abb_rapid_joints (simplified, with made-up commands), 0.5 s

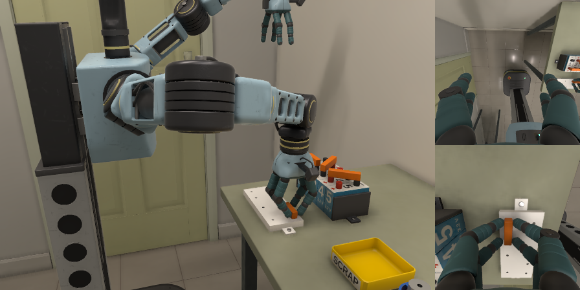R joints -37 108 29 124 -83 74 42, 387 -315 34, 0 0 -100, -100 -1 0, 12, tips 19 -13 131, 19 16 131, -19 16 131, -19 -16 131. L joints 130 4 -118 27 -50 115 -68, 549 151 360, 0 0 -100, 0 -100 0, 112, tips 19 66 131, 19 -66 131, -19 -66 131, -19 66 131. Torso joints 583. Base. Camera 55 -945 434, 24 91 -34, 96 -26 -2
T_ROB_R: MoveAbsJ [-37.4,107.9,29.2,123.7,-83.4,74.3,42.4], v10, fine, tool0;
T_ROB_R: g_MoveTo 12.5;
T_ROB_R: Set_thumb [18.9,-12.6,131.0];
T_ROB_R: Set_index [18.6,16.1,130.6];
T_ROB_R: Set_middle [-18.6,15.6,130.8];
T_ROB_R: Set_ring [-18.6,-15.7,130.6];
T_ROB_L: MoveAbsJ [129.9,4.1,-118.3,26.9,-50.4,115.0,-68.4], v10, fine, tool0;
T_ROB_L: g_MoveTo 111.7;
T_ROB_L: Set_thumb [18.6,66.1,131.0];
T_ROB_L: Set_index [18.6,-66.1,131.0];
T_ROB_L: Set_middle [-18.6,-66.1,131.0];
T_ROB_L: Set_ring [-18.6,66.1,131.0];
Set_torso [583.1];
Set_base [0.0,0.0,0.0];

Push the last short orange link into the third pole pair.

T_ROB_R: MoveAbsJ [-32.2,108.8,32.1,122.5,-77.5,80.2,41.2], v80, fine, tool0;
T_ROB_R: g_MoveTo 0.0;
T_ROB_R: Set_thumb [18.6,6.2,121.4];
T_ROB_R: Set_index [18.6,-10.2,116.5];
T_ROB_R: Set_middle [-18.6,-11.4,116.2];
T_ROB_R: Set_ring [-18.6,11.3,116.5];
T_ROB_L: MoveAbsJ [129.9,4.2,-118.3,27.0,-50.4,115.0,-68.3], v10, fine, tool0;
Set_base [0.0,0.1,0.0];
